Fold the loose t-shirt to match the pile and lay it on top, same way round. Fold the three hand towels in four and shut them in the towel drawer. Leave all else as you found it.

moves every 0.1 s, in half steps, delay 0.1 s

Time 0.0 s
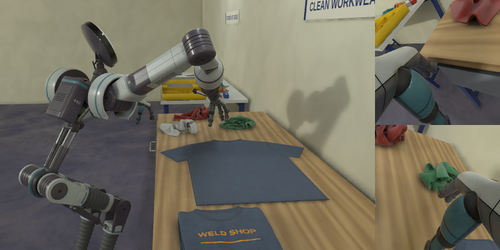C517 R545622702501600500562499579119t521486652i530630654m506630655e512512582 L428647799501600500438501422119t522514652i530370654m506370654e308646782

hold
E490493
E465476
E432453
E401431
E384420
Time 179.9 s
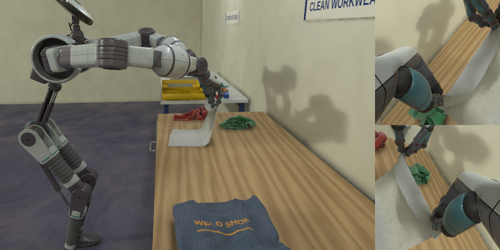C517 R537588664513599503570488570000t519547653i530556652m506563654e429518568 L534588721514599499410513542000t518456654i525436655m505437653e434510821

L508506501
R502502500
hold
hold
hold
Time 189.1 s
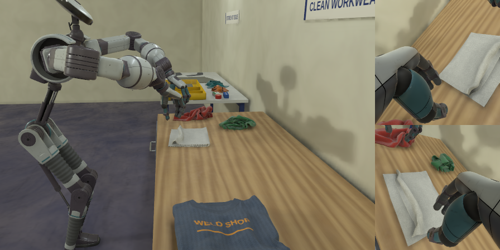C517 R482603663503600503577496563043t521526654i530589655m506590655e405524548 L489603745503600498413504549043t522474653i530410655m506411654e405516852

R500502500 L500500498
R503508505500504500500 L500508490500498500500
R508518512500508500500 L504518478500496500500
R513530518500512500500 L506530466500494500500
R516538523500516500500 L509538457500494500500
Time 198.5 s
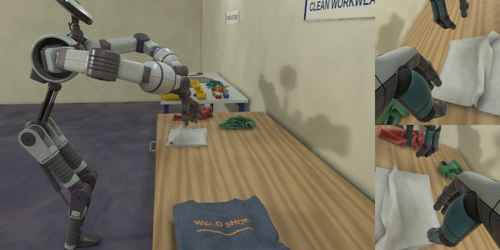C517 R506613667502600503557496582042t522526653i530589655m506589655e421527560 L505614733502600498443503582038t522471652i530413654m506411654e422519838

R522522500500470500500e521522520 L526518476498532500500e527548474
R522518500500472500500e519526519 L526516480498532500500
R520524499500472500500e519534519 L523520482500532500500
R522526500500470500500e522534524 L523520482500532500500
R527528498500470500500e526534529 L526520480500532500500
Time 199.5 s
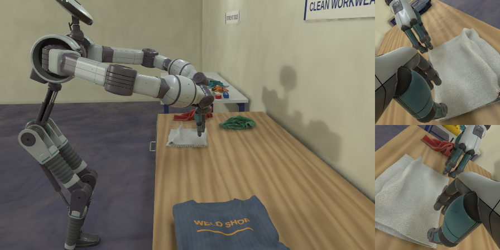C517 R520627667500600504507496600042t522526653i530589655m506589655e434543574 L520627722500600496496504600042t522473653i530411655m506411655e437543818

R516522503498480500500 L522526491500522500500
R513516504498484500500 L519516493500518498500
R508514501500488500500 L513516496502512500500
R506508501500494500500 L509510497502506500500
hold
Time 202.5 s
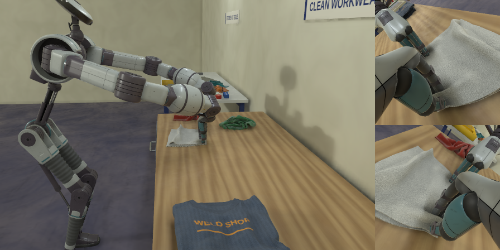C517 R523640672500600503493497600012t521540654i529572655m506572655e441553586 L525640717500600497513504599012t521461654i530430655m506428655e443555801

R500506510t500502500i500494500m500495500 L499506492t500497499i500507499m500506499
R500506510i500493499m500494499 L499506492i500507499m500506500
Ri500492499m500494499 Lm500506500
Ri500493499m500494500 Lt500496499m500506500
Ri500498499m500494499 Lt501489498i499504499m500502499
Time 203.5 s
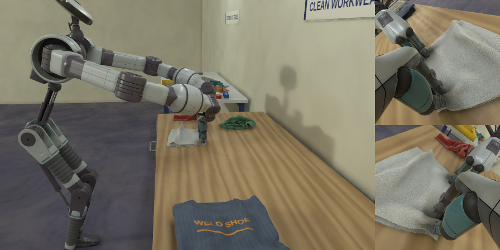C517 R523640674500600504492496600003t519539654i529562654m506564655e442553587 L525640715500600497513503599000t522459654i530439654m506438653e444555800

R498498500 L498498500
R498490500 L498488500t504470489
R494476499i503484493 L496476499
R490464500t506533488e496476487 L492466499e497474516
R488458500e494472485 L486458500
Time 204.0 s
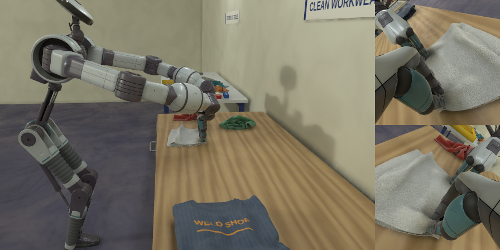C517 R522637674500600504493496600003t518539654i526561654m506564654e441552586 L524636715499600497513503599000t520459654i528438655m506438653e444554802

R484458499e493474483 L482458499
R482462497 L484462501
R484462499 L484464499
R482462499 L482462499
R480462499 L482460499
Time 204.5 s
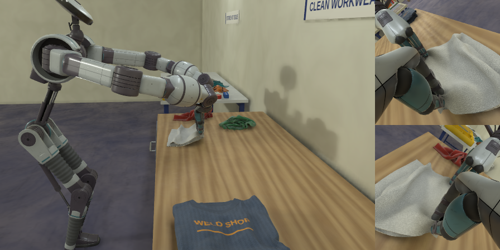C517 R518626674500600504493496600003t518539654i526561654m506564654e439545581 L520626714500600497513503599000t520459654i528438655m506438653e442547807

R480462499 L482462499
R482464499e492476485 L480464499e495474517
R486470500 L484470499
R490476500 L490476500
R494490499 L494488499
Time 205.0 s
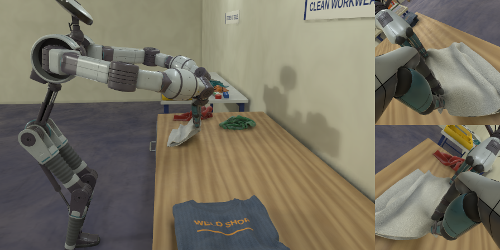C517 R514617674500600504493496600003t518539654i526561654m506564654e436540576 L516617714500600497513503599000t520459654i528438655m506438653e441541812

L498496500
R500500498
hold
hold
R494492501 L494492499
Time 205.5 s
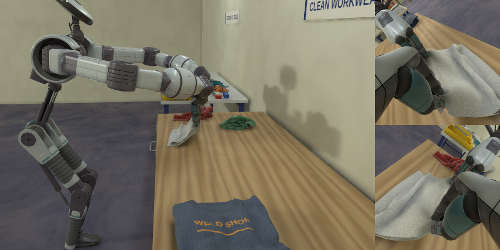C517 R513616673500600504493496600003t518539654i526561654m506564654e436539576 L515616714499600496513504599000t520459654i528438655m506438653e440540813

R488484500500498500500 L486484500500498500500
R482474499 L478474500
R476470500500498500500 L473470502500496500500
R470464499500498500500 L468464499500494500500e485470528
R468460499500496500500 L466460498500494500500e483466530
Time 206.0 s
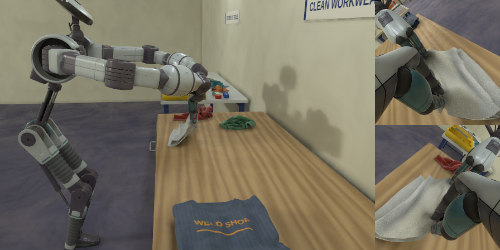C517 R509610674500600504491496600003t518539654i526561654m506564654e434537573 L510610714500600497510503599000t520459654i528438655m506438653e438537817

R468456497 L464458500500494500500e483468530
R468456499500496502500e487474484 L462460498e481472527
R468458499e485476483 L462458500500494502500e481472527
R467456501500496502500e485478483 L464454498498494502500e482470525
R468458499e485482483 L465458500500494500500
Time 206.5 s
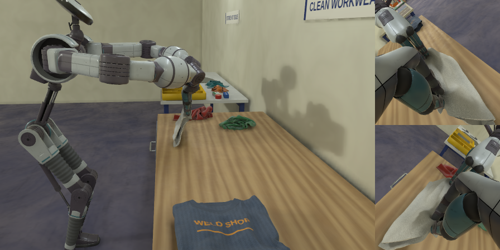C517 R500599673500600503489497599003t518539654i526561654m506564654e430531568 L501599714500600497505503600000t520459654i528438654m506438653e434529824

R468456497e485482483 L464458498500496500500
R470454497502498500500e483480483 L464454498
R468458499 L464456498
R470454499 L466454498
R468458499 L465458500
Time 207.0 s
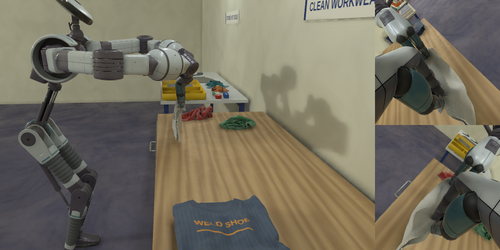C517 R492588673500600504487496599003t518539654i526561654m506564654e425527564 L491588713501600497503503600000t520459654i528438654m506438653e429521830

R470456497 L468454499
R470456499 L468454499e486474514
R474460500e488478490 L470458499e486472512
R476466498 L472464499
R482470499 L480470499
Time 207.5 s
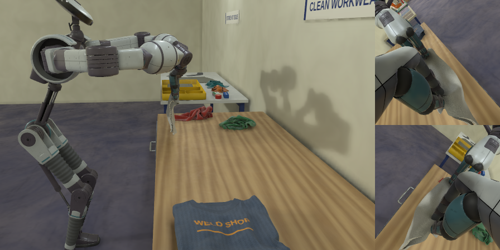C517 R484577672500600504487496599003t518539654i526561654m506564654e421523560 L483577713501600497503503600000t520459654i528438654m506438653e425515834

R486482500 L484482499
R494490499 L492490499
hold
hold
hold
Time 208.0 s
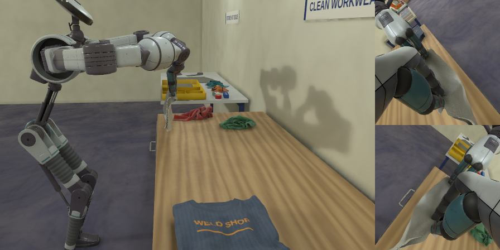C517 R482574672499600504487496599003t518539654i526561654m506564654e419521558 L480573713500600496503503600000t520459654i528438654m506438653e424513835

hold
hold
hold
hold
hold
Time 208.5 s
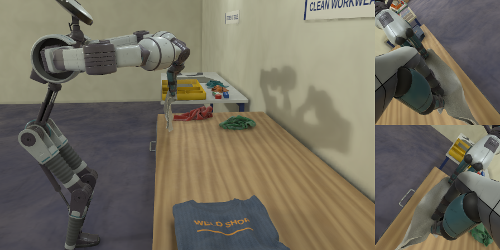C517 R482573672499600504487496599003t518539654i526561654m506564654e419521558 L480573713500600496503504600000t520459654i528438654m506438653e424513835

hold
hold
hold
hold
R500498500
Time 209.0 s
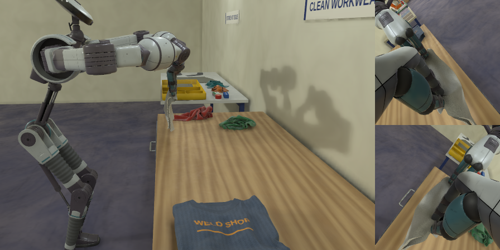C517 R482574672499600504487496599003t518539654i526561654m506564654e419521558 L480573713500600496503504600000t520459654i528438654m506438653e424513835

hold
hold
hold
hold
hold
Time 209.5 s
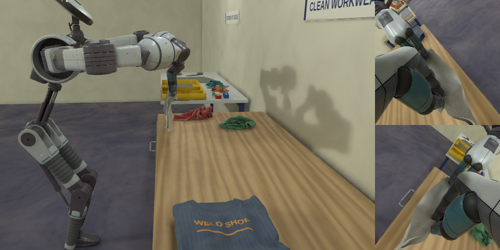C517 R482573672499600504487496599003t518539654i526561654m506564654e419521558 L480573713500600496503504600000t520459654i528438654m506438653e424513835

hold
hold
hold
hold
hold
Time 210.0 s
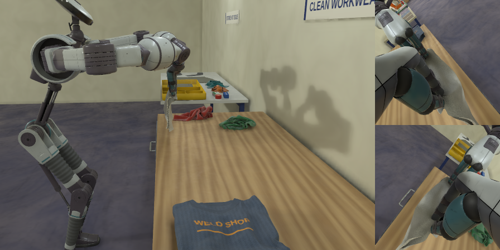C517 R482573672499600504487496599003t518539654i526561654m506564654e419521558 L480573713500600496503504600000t520459654i528438654m506438653e424513835

hold
hold
hold
hold
hold
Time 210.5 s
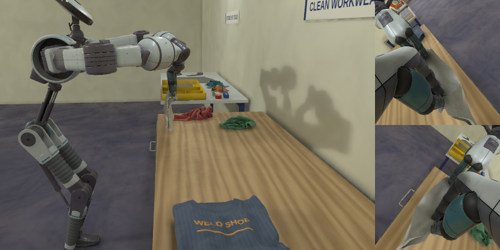C517 R482573672499600504487496599003t518539654i526561654m506564654e419521558 L480573713500600496503504600000t520459654i528438654m506438653e424513835

hold
hold
hold
hold
hold
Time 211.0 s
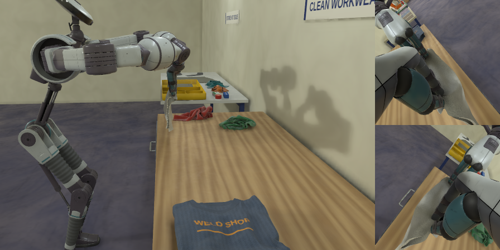C517 R482573672499600504487496599003t518539654i526561654m506564654e419521558 L480573713500600496503504600000t520459654i528438654m506438653e424513835

hold
R494504501 L496502499
R488506500 L490506500
R484510499 L484510499
R482510497 L480512499
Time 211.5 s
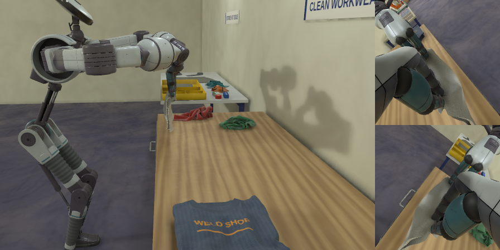C517 R480574672499600504487496599003t518539654i526561654m506564654e419521558 L479574713500600496503504600000t520459654i528438654m506438653e424513835

R478514498 L478514498
R476516498 L476516500e490498511
R472518499 L474518500e490498511
R470520499 L470520497e490498511
R472530497 L472528499e492506509
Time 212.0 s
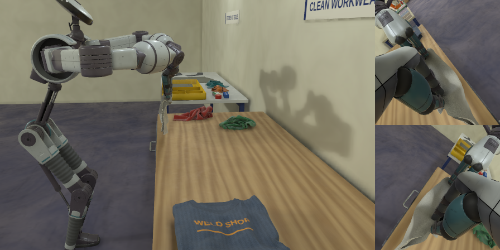C517 R474578672499600504487496599003t518539654i526561654m506564654e416522555 L473578713500600496503504600000t520459654i528438654m506438653e422513838

R480534497 L480532499
R498538500 L498538502
R516538503 L516540501
R528536503 L530536501
R534532502e518506513 L534534502
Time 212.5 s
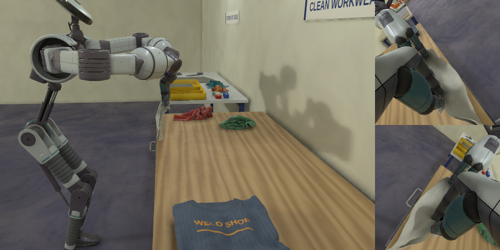C517 R473587672499600504487496599003t518539654i526561654m506564654e414526554 L471587713500600496503504600000t520459654i528438654m506438653e422517838

R536530502 L534530502
R536528502 L534528502e514512486
R536526502 L536526502
R536526500 L538526502
R536526502 L538528502
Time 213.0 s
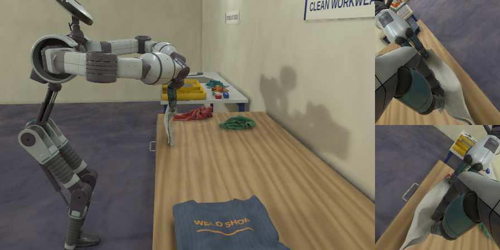C517 R482595672499600504487496599003t518539654i526561654m506564654e420529559 L481595713500600496503504600000t520459654i528438654m506438653e425522835

R536528502 L538526502
R536528502e521506520 L536526502
R538526502 L536526502
R538526502 L536528502e513512484
R536530502 L536530502
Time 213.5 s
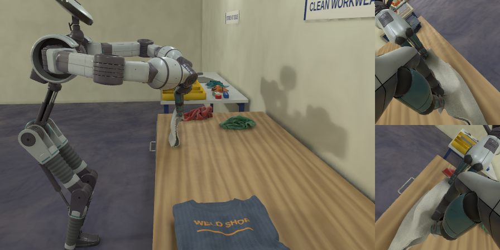C517 R492602673499600504487496599003t518539654i526561654m506564654e425531563 L490602714500600496503504600000t520459654i528438654m506438653e429528831

R534530502 L534530502
R534530502 L532532501
R534530502 L534530502
R532532501 L534530502
R532532501 L532532501e513516480
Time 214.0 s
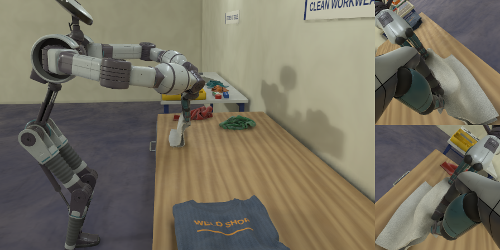C517 R501610673499600504487496599003t518539654i526561654m506564654e430536569 L500610714500600496503504600000t520459654i528438654m506438653e433533826

R532532501 L532532501
R534530502e518508523 L534532504
R534530502 L532532501
R534532502 L532530501
R530534501 L532534501
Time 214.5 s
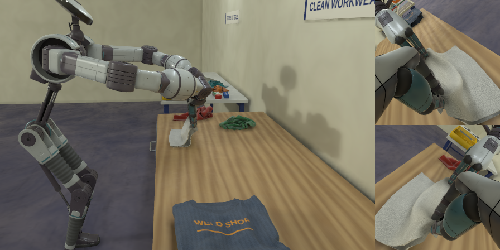C517 R510618673499600504487496599003t518539654i526561654m506564654e435540575 L508618714500600496503504600000t520459654i528438654m506438653e436538820

R530534501 L532534501
R530532501 L530532501e512518478
R528536503 L528536503e512516478
R526536502 L526536502
R526532502 L524532502
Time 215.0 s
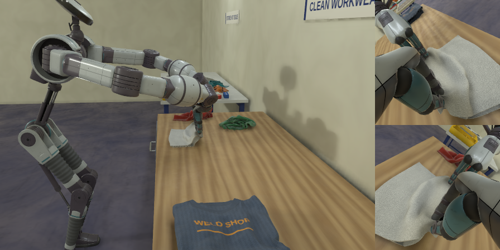C517 R518627674499600504487496599003t518539654i526561654m506564654e439546581 L516627715500600496503504600000t520459654i528438654m506438653e439544814

R522532500e512510522 L522530502
R520528501e512508522 L520528499
R520524501 L520526501
R516522501 L516524501
R512520502 L512522500
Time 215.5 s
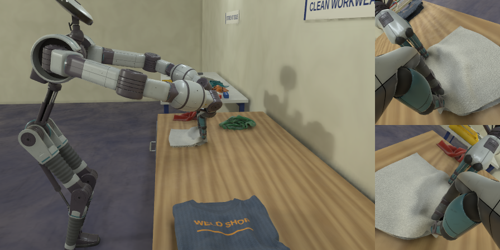C517 R523634674499600504487496599003t518539654i526561654m506564654e442550587 L522634715500600496503504600000t520459654i528438654m506438653e441550808

R512516500 L512514502
R510512500 L508512501
L504506501
hold
hold
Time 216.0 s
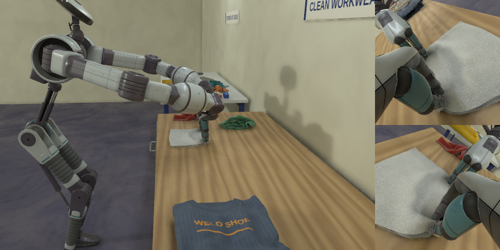C517 R526637674499600504487496599003t518539654i526561654m506564654e444552590 L524637715500600496503504600000t520459654i528438654m506438653e442553806

R500502500
R500502500t506532489
R500502498t505522493i503493497m500499498 L502502502t503480493i501507497m500499499
R501502494t504502498i504513501m500512500 L501502506t502500498i502488501m500484501
R500502490t503488499i502522501m500518500 L501502508t501513500i502476501m500477502
R500502490t502484500i501524501m501522500 L500500510t501518500i501478500m500482500
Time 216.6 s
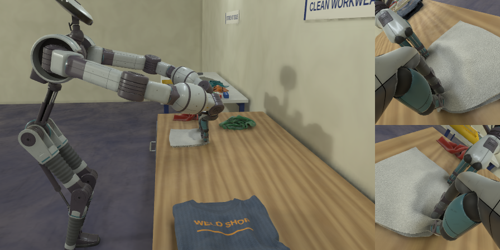C517 R526638673499600504487496599008t520541653i529568654m505571654e443552590 L524638716500600496503504600007t521457652i529431655m506429654e442553806

R500500488i501519499 L498500512t500516501i500483499m500486500
R500500488t500495500i501509500m500508500 L498500514t500506500m500493500
R500500488 L500502514i500497499
R500500488t500501500 L500500512t500499500
R502500488 L500500510e499492504
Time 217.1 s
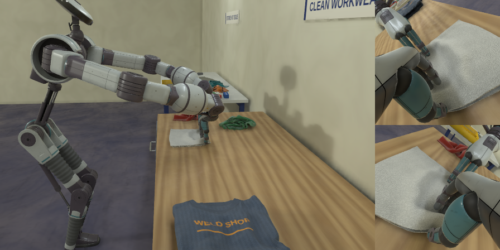C517 R526638670499600504487496599043t521526653i530590655m506590654e442553589 L524638719500600496503504600043t521474653i530410654m506411655e441553808

R501500492 L499500508
R501500496
R501502496 L500502502
hold
hold
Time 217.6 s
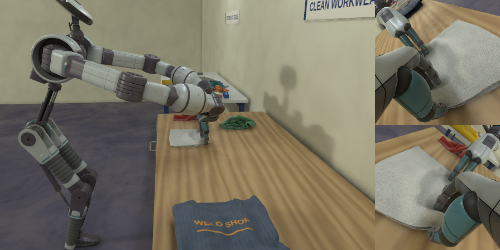C517 R526638669499600504487496599043t521527653i530590655m506590654e442553588 L524638721500600496503504600043t521473653i530410654m506411655e440552809

hold
R500488500 L498486500
R500474500 L500472502
R498458500e500472490 L499456504
R496450499 L499450508
R493444495500502500500 L496444522500496500500
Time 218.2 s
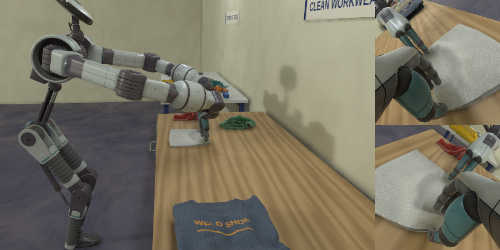C517 R526632669499600504487496599043t521527653i530590655m506590654e442550587 L523632721500600496503504600043t521473653i530410654m506411655e440550810

R488448490500506500500 L494448537500490500500e483464544
R486454489500514500500 L490456547500482500500e475462553
R485460491500522500500 L490462549500476502500e468466556
R486462489500526500500 L489464553500474502500e464468557
R484466489500526502500 L488468559500474500500e462470559
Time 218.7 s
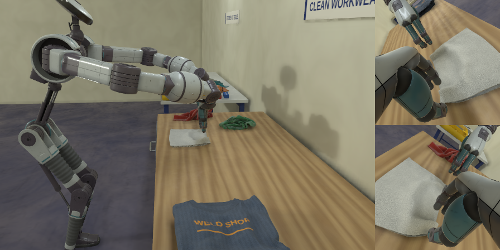C517 R523620666500600504499496600043t521527653i530590655m506590654e438542579 L522620731500600497489503599043t521473653i530410654m506410655e435541821

R484462487500526500500 L490464561500476500500e458468558
R482462487500526500500 L490464561500476500500e459468554
R480460487502526500500 L488464561500476500500e457470552
R480458487502524500500 L488464561500476500500e455470549
R480458485500524500500 L488464561500476500500e456468545
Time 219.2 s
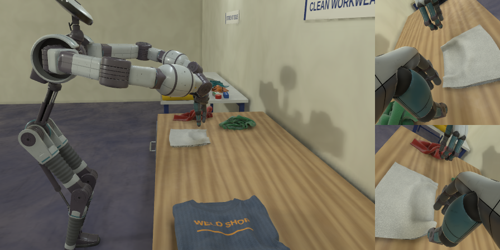C517 R518610663501600504523496597043t521527653i530590655m506590654e430535569 L519611747501600497467503594043t521473653i530410654m506410655e425533836

R480462485500526500500 L488468561500478500500e456470543
R482464487500524500500 L491468555500478500500e459472538
R484466487500522500500 L489472551500480502500e462476532
R489470490500518500500 L493474539500484500500
R491482492500512500500 L495484530500490500500
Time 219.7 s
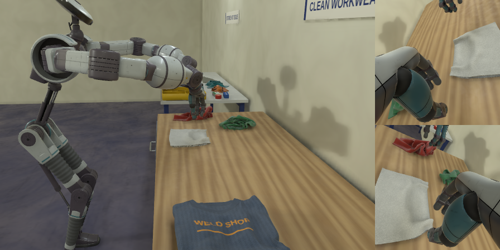C517 R513600659502600503543496590043t521527653i530590655m506590654e422527561 L516602761502600497449504586043t521473653i530410654m506410655e414525846

R495490495500506500500 L497494516500494500500
hold
hold
hold
L513502496500496500500t500502500i500498501m500498500
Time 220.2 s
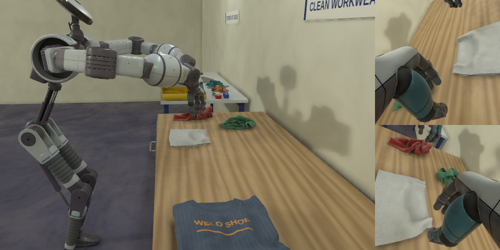C517 R512598659502600503546496589043t521527653i530590655m506590654e420525559 L515601764502600497446504584043t521473653i530410654m506410655e410524849

R500500502 L526502490500492500500t500504500i500497501m500496500
L541504485500486500500i500497500
L552506478500482500500e536492469
Re500496500 L563508476500480498500e541486462
L567506475500478498500e544486457
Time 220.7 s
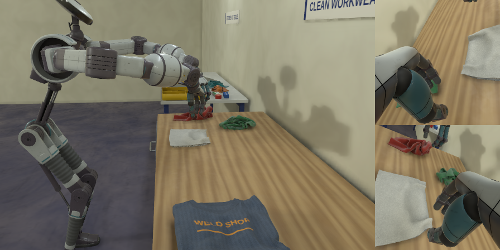C517 R512598659501600503546496589043t521527653i530590655m506590654e420525559 L525602761502600497437504578050t521477653i530407654m506407655e416523844

L571502473499476496500e544488455
L571506473499476496500e545488451
L569510475500476498500
L573504474501476496500
L569510473501476496500
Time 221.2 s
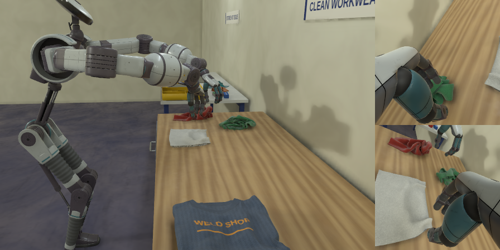C517 R513598659502600503546496589043t521527653i530590655m506590654e420524559 L543603754503600496423505563050t521477653i530407654m506407655e428521832

L569510473499476496500e542490440
L567510477499472496500e543484436
L565514476501470496500
L563522476501474496500
L561532476500480498500
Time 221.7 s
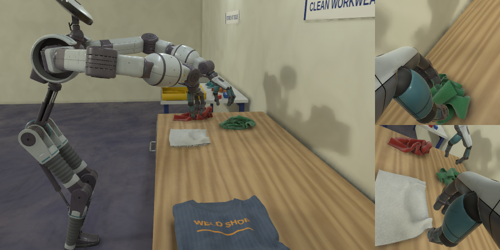C517 R512598659502600503546496589043t521527653i530590655m506590654e420524559 L560607747505600497410506543050t521477653i530407654m506407655e439519816

L552544482502484498500
L541546487502484498500
L530538491501486496500e522510455
L521530493500488498500e516506462
L511514496e508502479
